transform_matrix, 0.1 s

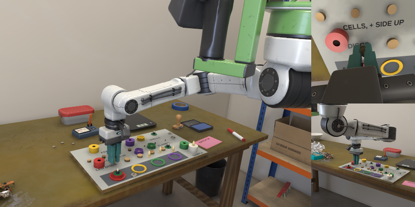R 811 75 783, 0 0 -100, -17 -98 0, 10. Camera 247 626 1234, 56 -77 -29, -79 -60 7
matrix: 0.985 -0.173 0.003 0.811 -0.173 -0.985 -0.003 0.075 0.003 0.002 -1.000 0.783; gripper: 0.010

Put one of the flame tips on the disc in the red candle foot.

matrix: 0.985 -0.173 0.004 0.786 -0.173 -0.985 -0.003 0.091 0.004 0.003 -1.000 0.803; gripper: 0.007
